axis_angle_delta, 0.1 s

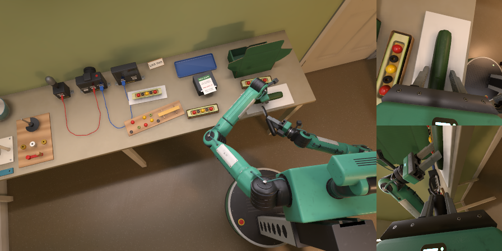R 477 53 64, 72 67 -19, -17 -9 -98, 27. L 629 33 33, 5 -42 -91, -99 -13 1, 54. Base. Camera 49 547 1461, 31 -2 -95, -13 -99 -2

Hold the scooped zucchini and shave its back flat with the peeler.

right position: 2.1 1.8 -0.1; rotation: -0.08 0.55 0.83 0.2; gripper: 0.0
left position: 0.2 -2.1 -0.1; rotation: 0.99 0.10 0.00 8.4
base: 0.0 0.0 0.0
